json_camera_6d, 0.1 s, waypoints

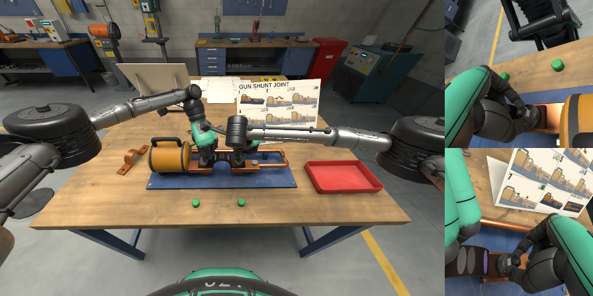R 68 32 560, 0 71 70, 46 -62 63, 4, tips 15 33 124, 16 60 126, 6 44 73, -10 40 65, -21 39 58. L -74 31 558, -1 71 70, -47 -63 63, 4, tips 15 -34 125, 15 -63 126, 6 -43 74, -10 -40 66, -21 -39 60. Base. Head 0 42. Camera 521, 0 -71 -70
{"right": {"position": [0.068, 0.032, 0.560], "rotation": [-0.890, -0.319, 0.325, 0.455, -0.624, 0.635], "gripper": 0.004, "thumb": [0.015, 0.033, 0.124], "index": [0.016, 0.060, 0.126], "middle": [0.006, 0.044, 0.073], "ring": [-0.010, 0.040, 0.065], "little": [-0.021, 0.039, 0.058]}, "left": {"position": [-0.074, 0.031, 0.558], "rotation": [-0.885, 0.319, -0.340, -0.466, -0.625, 0.626], "gripper": 0.004, "thumb": [0.015, -0.034, 0.125], "index": [0.015, -0.063, 0.126], "middle": [0.006, -0.043, 0.074], "ring": [-0.010, -0.040, 0.066], "little": [-0.021, -0.039, 0.060]}, "base": [0.000, 0.000, 0.000], "head": [0.001, 0.734]}

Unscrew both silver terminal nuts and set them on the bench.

{"right": {"position": [0.067, 0.032, 0.559], "rotation": [-0.944, 0.230, -0.236, -0.330, -0.660, 0.674], "gripper": 0.001, "thumb": [0.016, 0.050, 0.118], "index": [0.019, 0.042, 0.119], "middle": [0.006, 0.044, 0.069], "ring": [-0.010, 0.040, 0.060], "little": [-0.021, 0.039, 0.055]}, "left": {"position": [-0.075, 0.033, 0.557], "rotation": [-0.238, 0.682, -0.691, -0.971, -0.169, 0.168], "gripper": 0.000, "thumb": [0.017, -0.050, 0.119], "index": [0.018, -0.044, 0.119], "middle": [0.006, -0.043, 0.069], "ring": [-0.009, -0.040, 0.061], "little": [-0.020, -0.039, 0.055]}, "base": [0.000, -0.001, 0.001], "head": [0.000, 0.729]}
